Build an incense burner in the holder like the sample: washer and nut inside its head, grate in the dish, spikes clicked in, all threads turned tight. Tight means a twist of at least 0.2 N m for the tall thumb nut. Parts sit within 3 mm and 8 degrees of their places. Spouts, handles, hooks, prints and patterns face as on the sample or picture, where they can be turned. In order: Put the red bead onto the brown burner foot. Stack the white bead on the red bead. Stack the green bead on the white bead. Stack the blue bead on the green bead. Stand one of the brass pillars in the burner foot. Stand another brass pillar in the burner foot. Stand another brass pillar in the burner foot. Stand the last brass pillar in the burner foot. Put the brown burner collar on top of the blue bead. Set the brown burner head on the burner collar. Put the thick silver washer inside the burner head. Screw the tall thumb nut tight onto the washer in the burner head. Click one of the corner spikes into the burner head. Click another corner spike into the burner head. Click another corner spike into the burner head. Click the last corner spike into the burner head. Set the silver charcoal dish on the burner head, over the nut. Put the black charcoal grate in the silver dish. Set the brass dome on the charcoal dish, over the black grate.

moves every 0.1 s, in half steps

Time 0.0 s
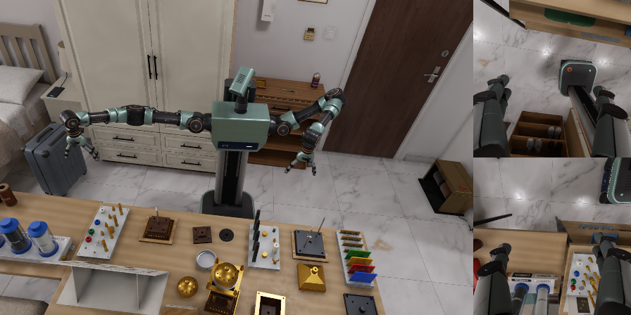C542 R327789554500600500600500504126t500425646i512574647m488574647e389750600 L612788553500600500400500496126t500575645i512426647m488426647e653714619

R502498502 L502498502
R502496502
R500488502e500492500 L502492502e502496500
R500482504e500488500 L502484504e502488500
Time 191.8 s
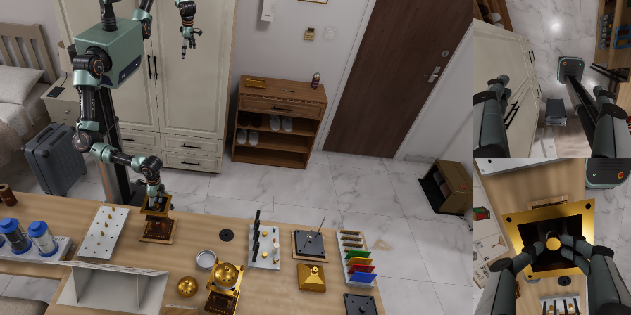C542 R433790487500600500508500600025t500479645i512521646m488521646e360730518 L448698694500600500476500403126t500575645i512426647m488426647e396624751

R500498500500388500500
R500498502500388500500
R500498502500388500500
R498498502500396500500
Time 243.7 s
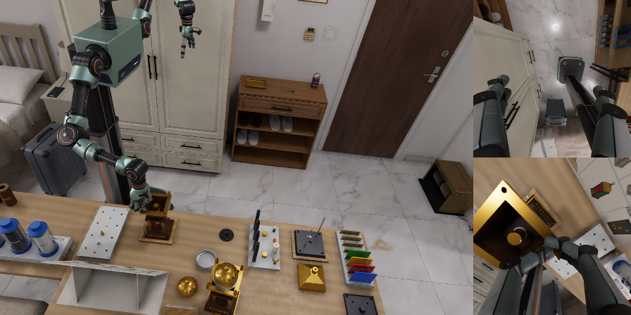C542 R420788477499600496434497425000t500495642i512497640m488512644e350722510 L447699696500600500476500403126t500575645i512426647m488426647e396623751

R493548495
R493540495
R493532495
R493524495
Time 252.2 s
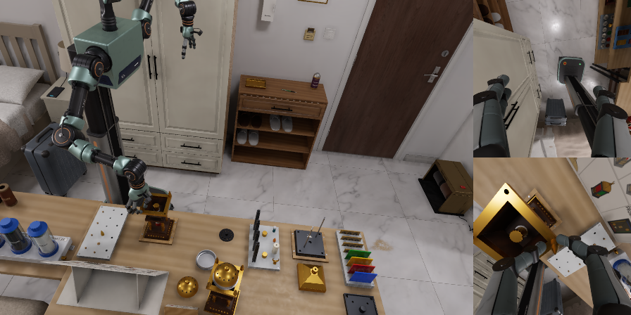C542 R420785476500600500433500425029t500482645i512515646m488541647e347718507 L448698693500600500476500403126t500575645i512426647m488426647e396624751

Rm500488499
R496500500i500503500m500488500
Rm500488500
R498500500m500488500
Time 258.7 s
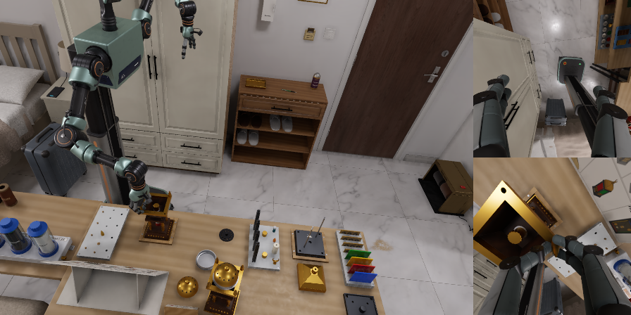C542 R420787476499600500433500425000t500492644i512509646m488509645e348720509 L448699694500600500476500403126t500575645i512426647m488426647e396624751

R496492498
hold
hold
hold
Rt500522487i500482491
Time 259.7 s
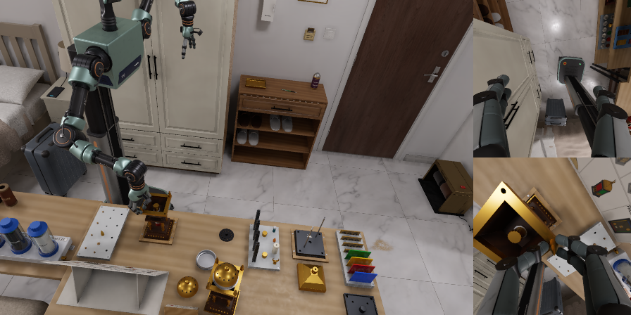C542 R420786476500600500433500425012t500485645i512514646m488514646e347719508 L448698693500600500475500403126t500575645i512426647m488426647e396624752

Rt500496501
Rt500499500i500501500m500501500
R500500502t500501500
hold
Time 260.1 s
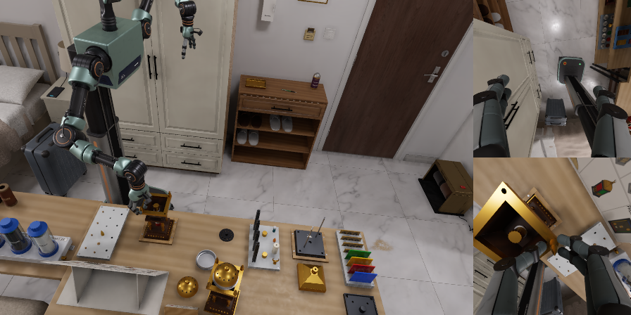C542 R420786476500600501433500425016t500483646i512516646m488516647e348719508 L448698693500600500476500403126t500575645i512426647m488426647e396624751

hold
hold
R496482502
R498466502
R496456502
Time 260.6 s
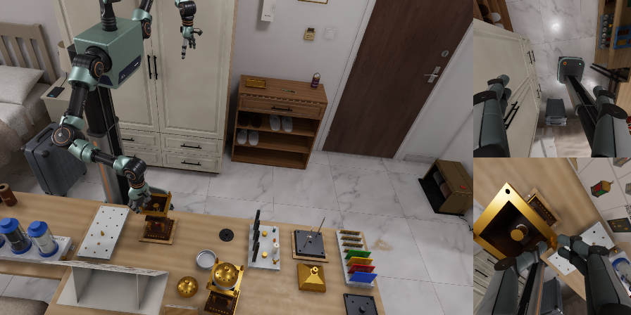C542 R420783476500600500433500425016t500483646i512516646m488516647e347717506 L448698693500600500476500403126t500575645i512426647m488426647e396624751

R488456503
R468468502
R450486502
R440514501
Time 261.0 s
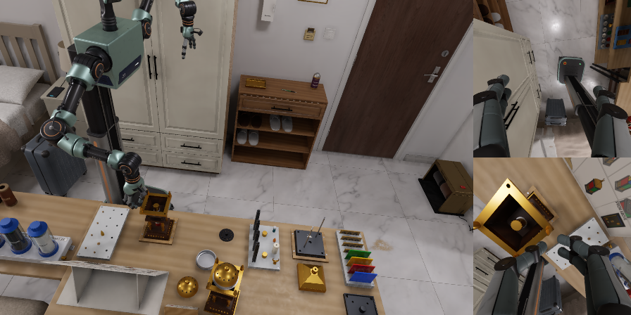C542 R414777476499600500433500425016t500483646i512516646m488516647e340705500 L448698693500600500475500403126t500575645i512426647m488426647e396624751

R437542497
R439566491
R442576488
R441582491
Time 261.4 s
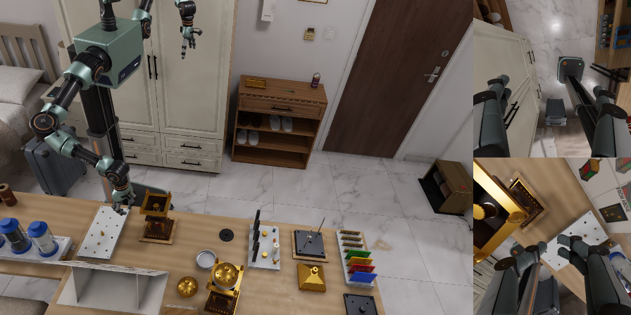C542 R401790475500600501433500426016t500483646i512516646m488516647e333699500 L448698694500600500476500403126t500575645i512426647m488426647e396624751

R439580493
R433578494498498500500
R429574498
R426570500
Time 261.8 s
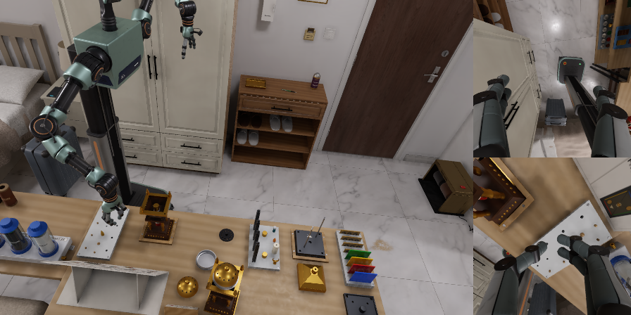C542 R388807473499600500434500425016t500483646i512516646m488516647e328707505 L448698693500600500476500403126t500575645i512426647m488426647e396624751

R424568503
R428562504
R434554505
R452542503
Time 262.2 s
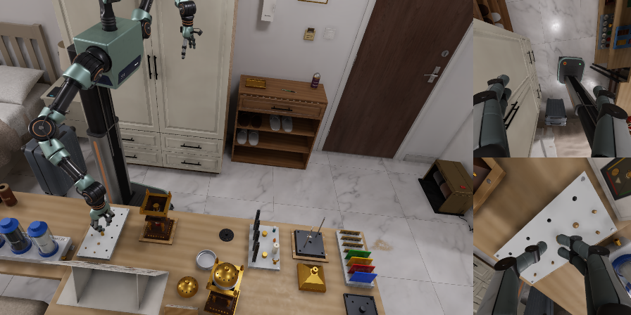C542 R372821474500600500434500425016t500483646i512516646m488516647e323712510 L448698693500600500476500403126t500575645i512426647m488426647e396624751

R472532503
R488516503
R496504502
hold
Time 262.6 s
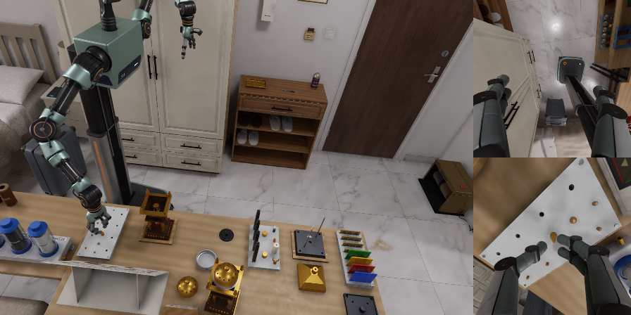C542 R369825474499600500434500425016t500483646i512516646m488516647e323715513 L448698693500600500476500403126t500575645i512426647m488426647e396624751

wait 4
R500496500
hold
hold
hold
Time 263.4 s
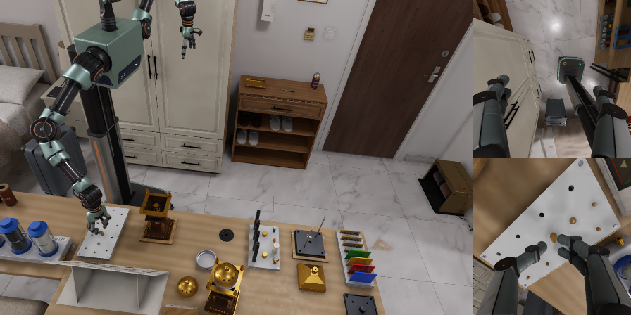C542 R369825474499600500434500425016t500483646i512516646m488516647e323715512 L448698693500600500476500403126t500575645i512426647m488426647e396624751

R498510500500498498500
R496522502
R496528504
R498528502
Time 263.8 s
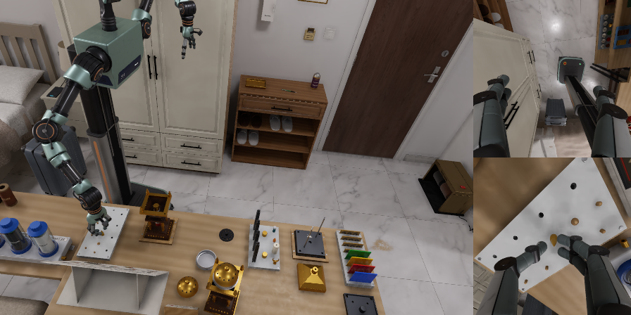C542 R369829474500600500435500424016t500483646i512516646m488516647e324719515 L448698693500600500476500403126t500575645i512426647m488426647e396624751

R500526500
R500522500
R498510500
R498502502
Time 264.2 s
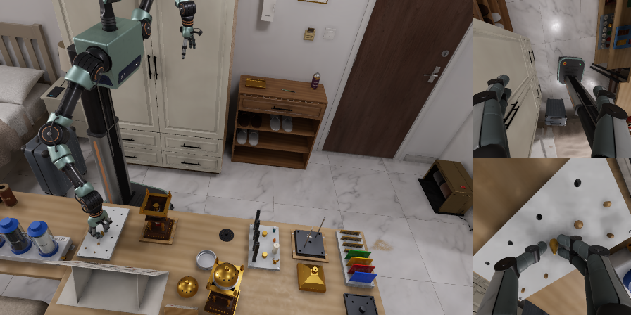C542 R369834474500600500435500424016t500483646i512516646m488516647e327723517 L448698693500600500476500403126t500575645i512426647m488426647e396624751

hold
hold
R498500500t500505500i500496500m500495500
hold
Rt500506500i500496500m500495500
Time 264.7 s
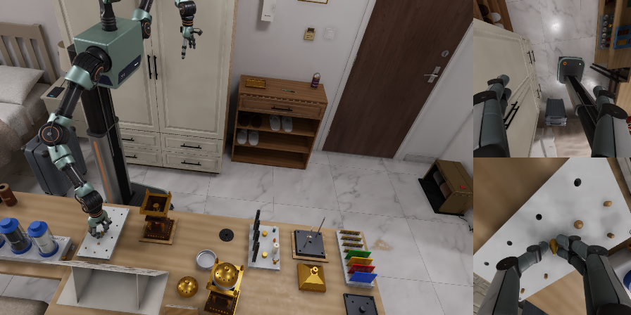C542 R369834474500600500435500424010t500487646i512513646m488513647e327723518 L448698694500600500476500403126t500575645i512426647m488426647e396624751

Rt500506500i500496500m500495500
Rt500501500i500496501m500499500
Rt500503499i500499500m500498499
Rt500506497i500497498m500495498
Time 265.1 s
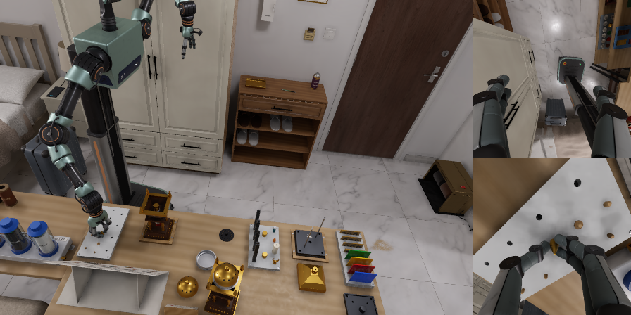C542 R369834474500600500435500424006t500488646i512512647m488512647e327723517 L448698694500600500476500403126t500575645i512426647m488426647e396624751

hold
R500492500t500507497i500495498m500494498
R500484502
R498480502
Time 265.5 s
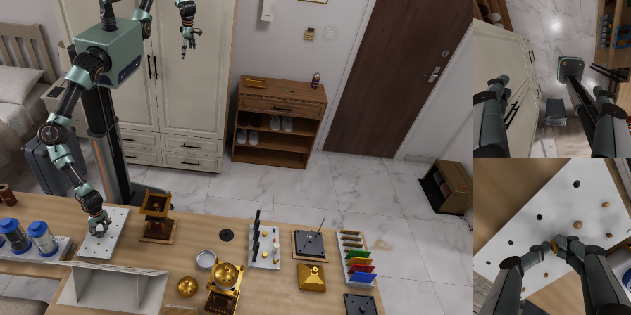C542 R369833474500600500435500424004t500490646i512512646m488511647e326722517 L448698693500600500476500403126t500575645i512426647m488426647e396624751

R498482502
hold
hold
R498498502
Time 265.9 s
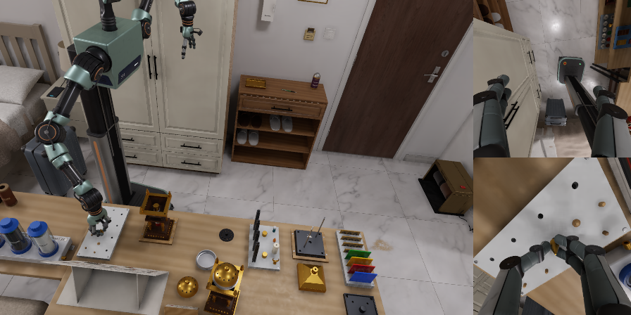C542 R369831474500600500435500424004t500490646i512511646m488510647e325720516 L448698693500600500476500403126t500575645i512426647m488426647e396624751

hold
R500496500
R509488495500498500500
R525476487
R546460477500496500500
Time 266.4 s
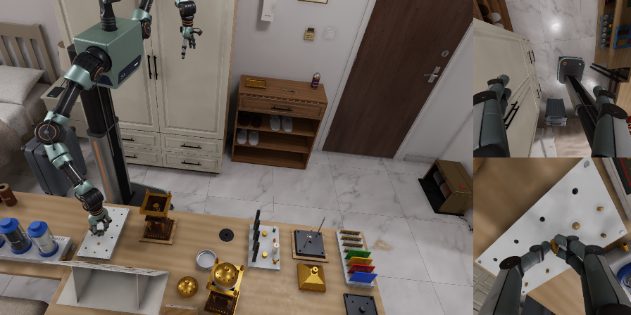C542 R371828473500600500435500424004t500490646i512511646m488510647e326719515 L448698694500600500476500403126t500575645i512426647m488426647e396624751

R563448467
R572440462500498500500
R574436463500498500500
R577430465500496500500
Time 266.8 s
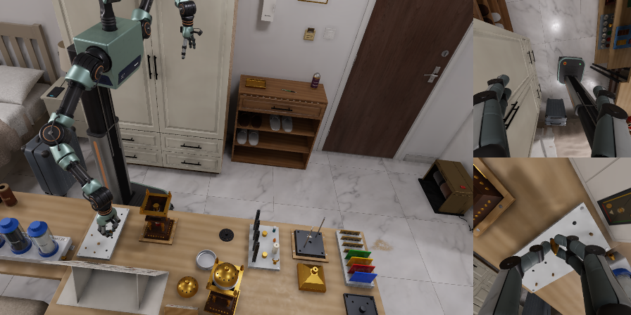C542 R386816465500600500437500423004t500490646i512511646m488510647e334718510 L448698693500600500476500403126t500575645i512426647m488426647e396624751

R575428469500496500500
R575426473
R576424479500498500500
R577426489500496500500
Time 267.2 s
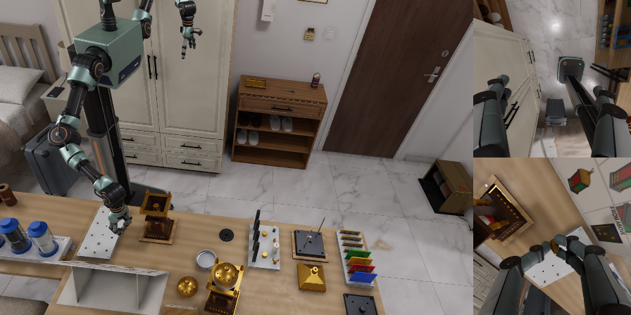C542 R403801459500600501439500421004t500490646i512511646m488510647e345717507 L448698693500600500476500403126t500575645i512426647m488426647e396624751

R581428501
R584432515500496500500
R584438529500496500500
R583448543500496500500
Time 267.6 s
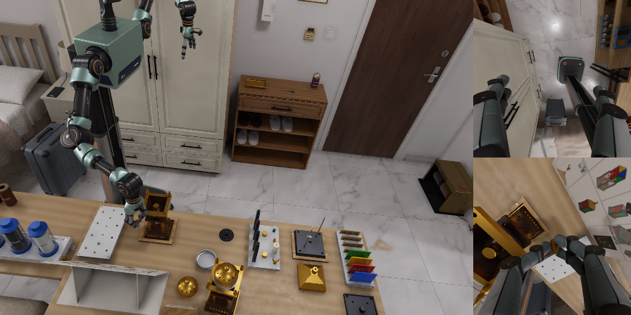C542 R421787461500600501441500419004t500490646i512511646m488510647e357719507 L448698693500600500476500403126t500575645i512426647m488426647e396624751

R580460551500496500500
R577474558500496500500
R569488559500496500500
R554498548500496498500
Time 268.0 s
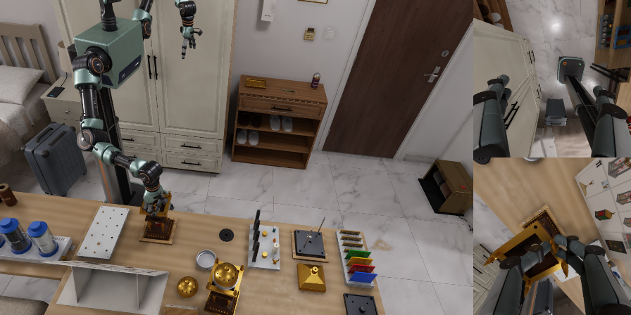C542 R438781473499600501443500418004t500490646i512511646m488510647e370724513 L448698693500600500475500403126t500575645i512426647m488426647e396624751

R534502532500496498500
R512502515
R500500504
hold
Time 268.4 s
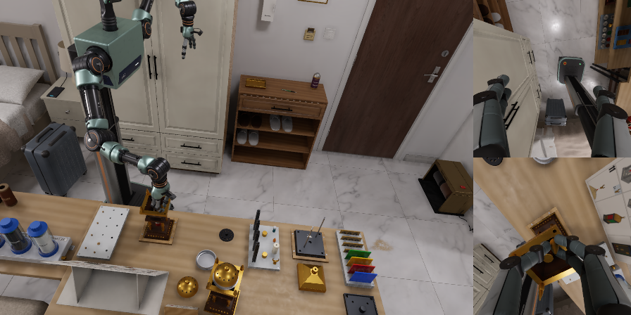C542 R443782477500600501445501417004t500490646i512511646m488510647e373725516 L448698694500600500475500403126t500575645i512426647m488426647e396624752

hold
hold
hold
R507498495496500502500
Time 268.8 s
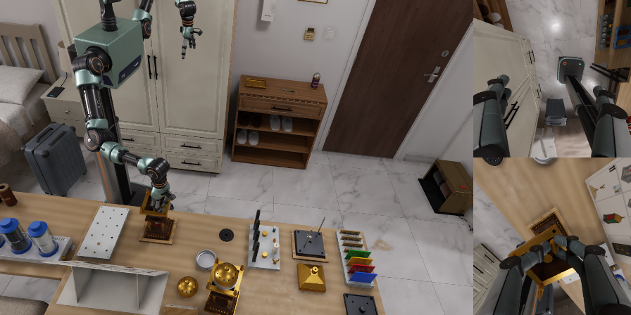C542 R443782477500600501445501417004t500490646i512511646m488510647e373725516 L448698693500600500476500403126t500575645i512426647m488426647e396624752

R515500490494500503500
R515502492494500503500
R507504495
R502504498
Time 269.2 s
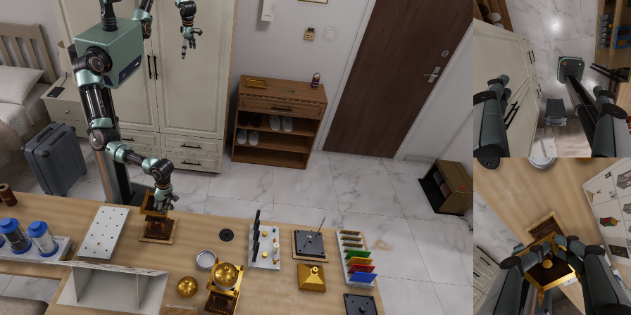C542 R446783475498600497445497417004t500490646i512511646m488510647e378725518 L448698693500600500476500403126t500575645i512426647m488426647e396624752

R498504498
R496506500
R496508502
hold
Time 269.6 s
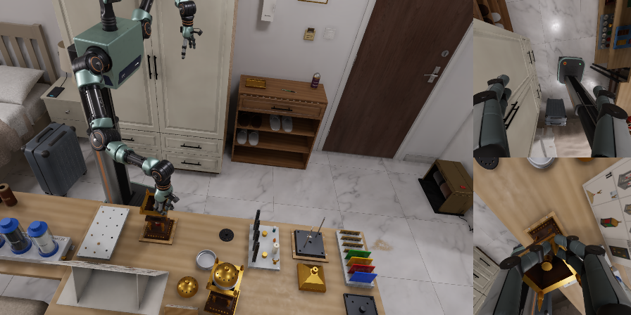C542 R446784475498600497445497417004t500490646i512511646m488510647e379726518 L448698693500600500475500403126t500575645i512426647m488426647e396624752

hold
hold
R498504500
R498510500t500512495i500490496m500491496
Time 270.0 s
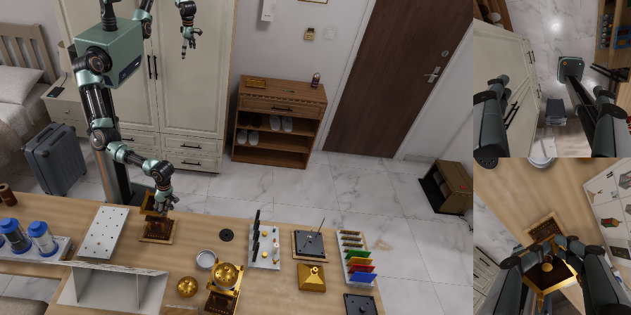C542 R446785475498600497445497417004t500490646i512511646m488510647e379726518 L448698693500600500476500403126t500575645i512426647m488426647e396624752

R498514500t500520490i500483492m500484493
R498514500t500525485i500479489m500480490
R498516500t500524486
R498522500
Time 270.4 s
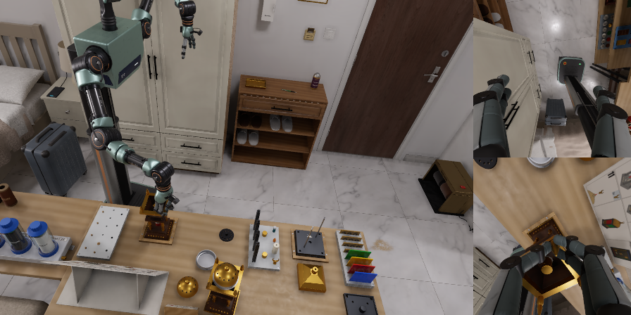C542 R446787475499600497445496417000t500492645i512510645m488509646e380726519 L448698694500600500475500403126t500575645i512426647m488426647e396624752

R498526500i500480491
R496530500t500524486i500482492
hold
hold
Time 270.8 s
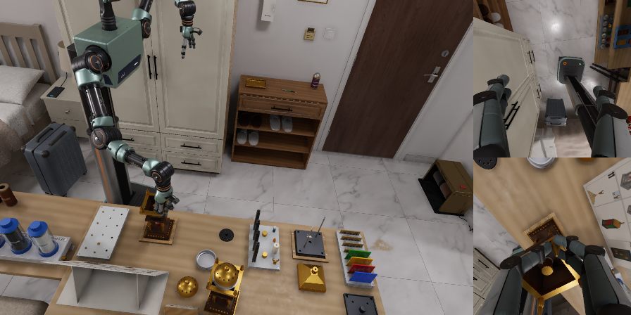C542 R446787475499600496445496417000t500492644i512510645m488509646e380726519 L447698695500600500476500403126t500575645i512426647m488426647e396624751

R496520498
R496510498
R496502498
R496496498
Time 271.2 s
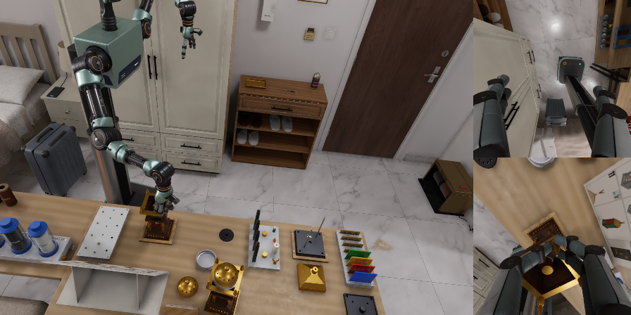C542 R446787475498600497445496417000t500492644i512510645m488509646e380726519 L448699694500600500476500403126t500575645i512426647m488426647e396624751

R496494498
hold
hold
Rt500518490i500485494m500485493
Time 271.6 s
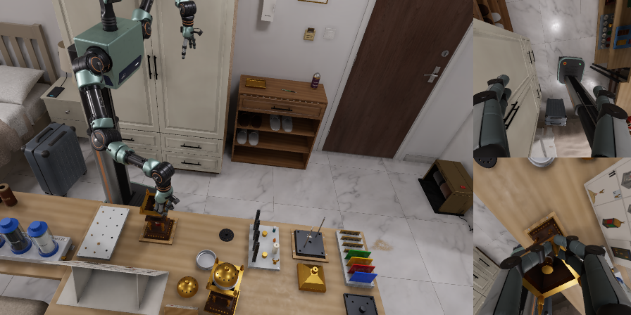C542 R446787475498600497445497417000t500492644i512510646m488509646e379726519 L448698694500600500476500403126t500575645i512426647m488426647e396624752

R498494498t500506497i500495498m500495498
Rt500499500i500501500m500501500
Rt500498500i500502500m500502500
Rt500498500i500503500m500503500
R498496500t500498500i500504500m500503500
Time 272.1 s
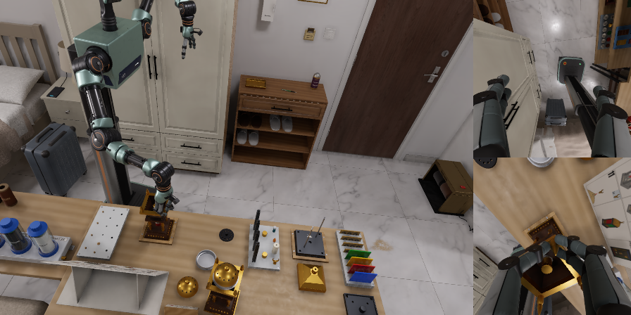C542 R446786475498600497445497417007t500488645i512513646m488511646e379726519 L448698693500600500475500403126t500575645i512426647m488426647e396624752

Rt500499499m500503500
Ri500501500
R498494502i500499500
R498480502
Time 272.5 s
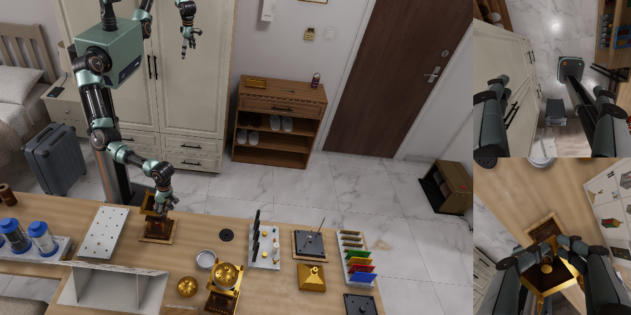C542 R446786475498600497445497417010t500487644i512515646m488514646e379726519 L448698693500600500475500403126t500575645i512426647m488426647e396624752

R496466502t500498501
R496452502t500497501m500501500
R492442501i500501500
R486438500
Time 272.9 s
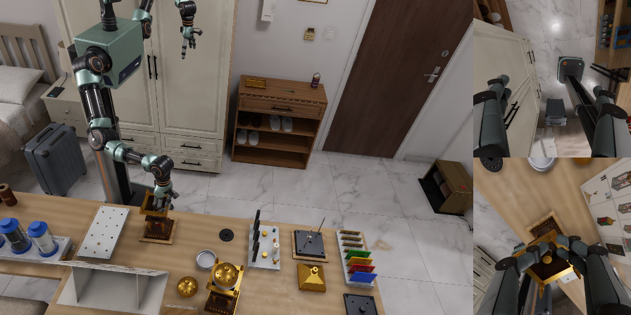C542 R445776475498600497445497417012t500485645i512514646m488515646e377724516 L448698693500600500476500403126t500575645i512426647m488426647e396624752

R480442498t500499500
R482456498t500499500m500501500
R488472497
R494488499
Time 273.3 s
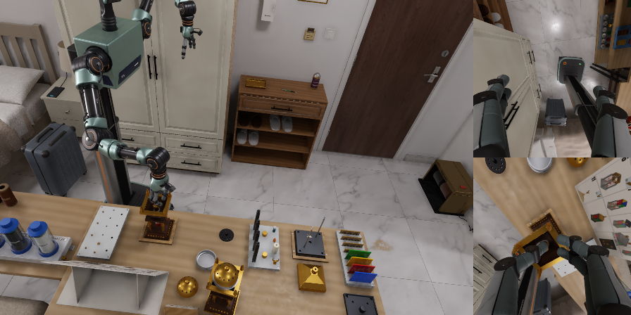C542 R442767474498600497445497417014t500484645i512515646m488515646e374721512 L448698693500600500476500403126t500575645i512426647m488426647e396624752

hold
R498498502
hold
B502500499
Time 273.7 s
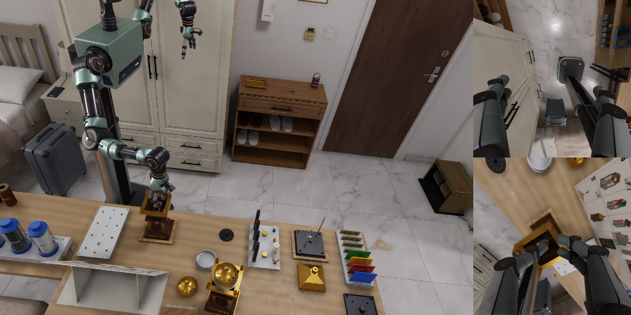C542 R442767474498600497445497417015t500484645i512515646m488516646e374721512 L448698693500600500476500403126t500575645i512426647m488426647e396624751

B508501498
B517502496
B526504493
B535505491
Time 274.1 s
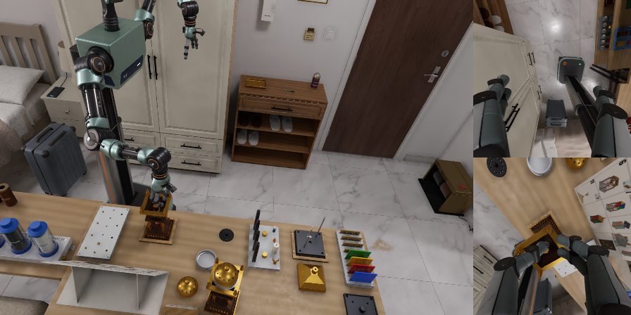C542 R445766472499600497444497417015t500484645i512515646m488516646e379721511 L453698692500600500474500403126t500575645i512426647m488426647e404624750

B543506489
B550506487
B555506485
B560507484
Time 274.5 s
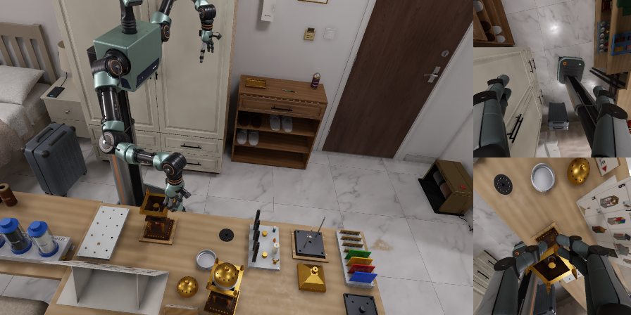C542 R461767466498600497441497420015t500484645i512515646m488516646e395721508 L478698685500600500471500404126t500575645i512426647m488426647e429624745

B561508483
B563508483
B564507483
B562507484
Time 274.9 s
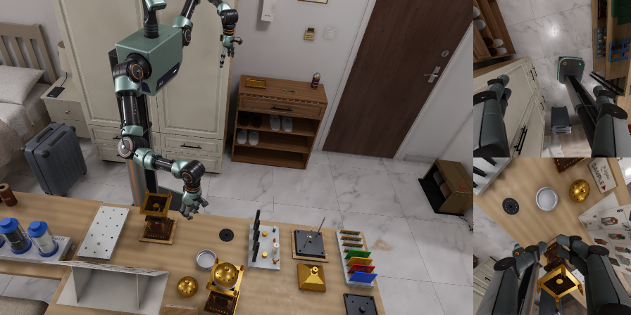C542 R479767457498600497437497423015t500484645i512515646m488516646e415721502 L507698675500600500466500406126t500575645i512426647m488426647e461624738

B559507484
B554507485
B548506487
B542505489
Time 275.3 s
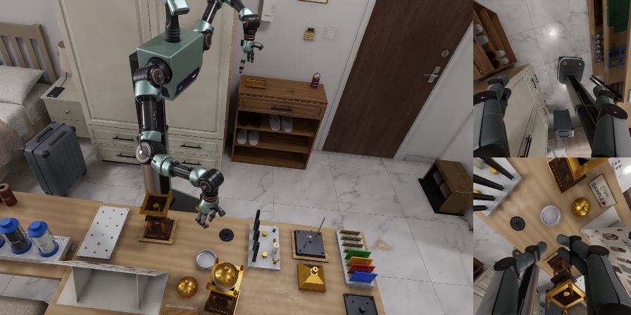C542 R496767448498600498433497426015t500484645i512515646m488516646e432721496 L533699664499600501462500408126t500575645i512426647m488426647e489624730

B533504491
B525504493
B516503496
hold
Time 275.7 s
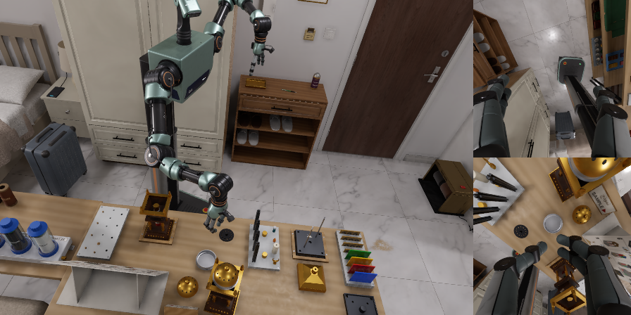C542 R503767444498600498432497427015t500484645i512515646m488516646e441721493 L546698659500600501460500408126t500575645i512426647m488426647e503625726

hold
hold
hold
hold
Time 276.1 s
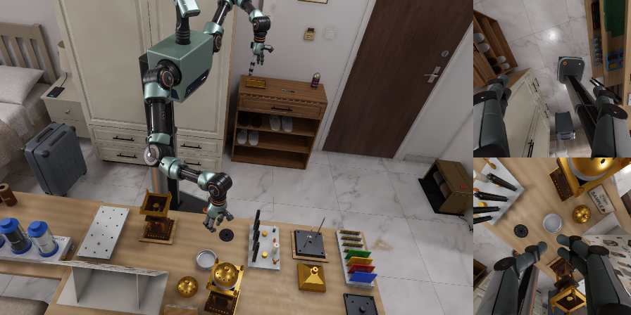C542 R502766445498600497432497427015t500484645i512515646m488516646e441721493 L544698660500600500460500408126t500575645i512426647m488426647e503624726

hold
hold
hold
hold
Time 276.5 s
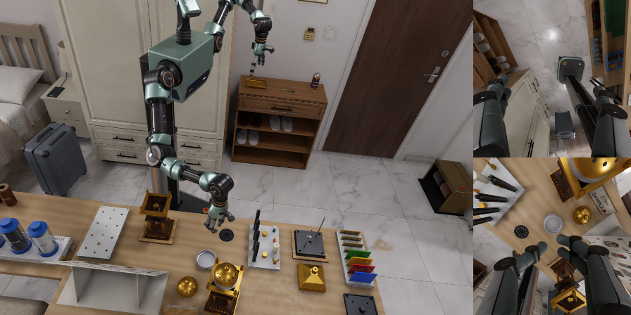C542 R503767444498600498432497427015t500484645i512515646m488516646e442721493 L546699659499600501460500408126t500575645i512426647m488426647e503624725

hold
R496500502 L494502503
R498512502e504514502 L498512502e502510496
R500528500e504530500 L500528502e500526496
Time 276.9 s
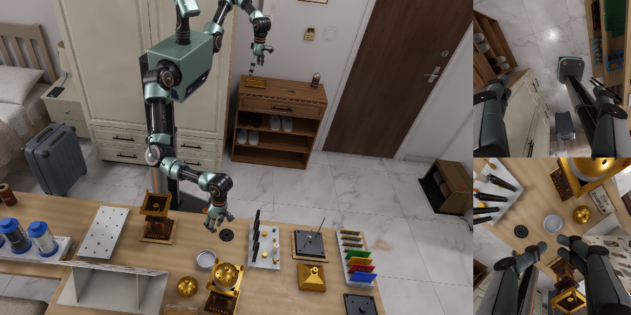C542 R503768444498600497432497427015t500484645i512515646m488516646e442722493 L545700660500600500460500408126t500575645i512426647m488426647e504625726

R500544500e504544502 L500544502e502542500
R500550502e502546504 L498552502e509554505
R498548502e502544504 L496550502e509552505
R496540502e502542502 L496542504e502542500
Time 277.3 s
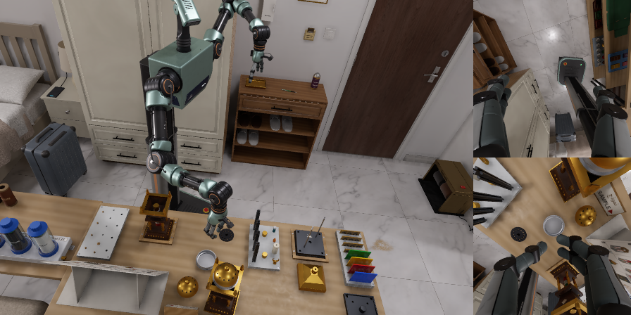C542 R503779444498600498432497427015t500484645i512515646m488516646e442732494 L545710659500600500460500408126t500575645i512426647m488426647e505636726

R496538502e502542500 L496538504e500538496
R498536500e502542500 L498538502e498536496
R498540500e504542500 L498540500e500538496
R498540500e502542500 L498540502e500538496
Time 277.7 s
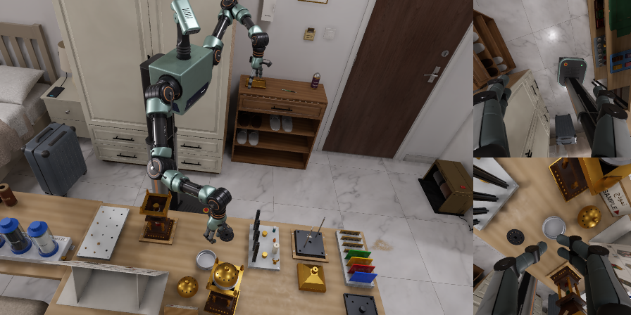C542 R503788444498600498432497427015t500484645i512515646m488516646e442741494 L545719660500600500460500408126t500575645i512426647m488426647e505645726

R498530502e502538498 L498530502e493528493
R498512502e502524498 L498514502e491512491
L496502502e495502494
R498498500
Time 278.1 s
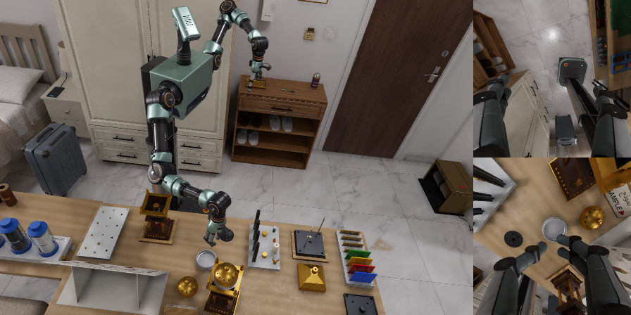C542 R503792444498600497432497427015t500484645i512515646m488516646e441746493 L545723660500600500460500408126t500575645i512426647m488426647e503649725

hold
hold
R496514502t500497500i500503500m500502500
R490532503502498498500t500489500i500511500m500511500 L498500502
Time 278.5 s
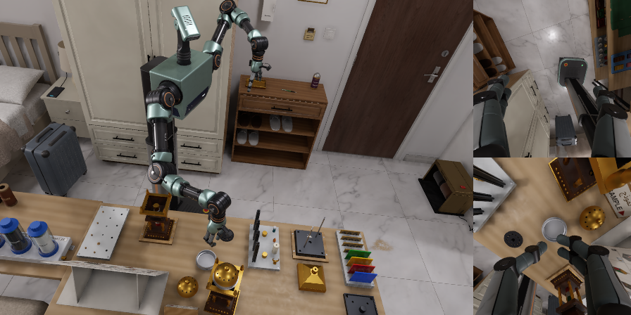C542 R503793444498600497432497427016t500483645i512515646m488516646e442746493 L545723660500600500460500408126t500575645i512426647m488426647e503649725

R482556504t500481500i500519500m500519500
R480572504502498498500t500476500i500525500m500525500
R477590509t500474500i500527500m500527500
R477596509502498498500t500474500i500527500m500526500
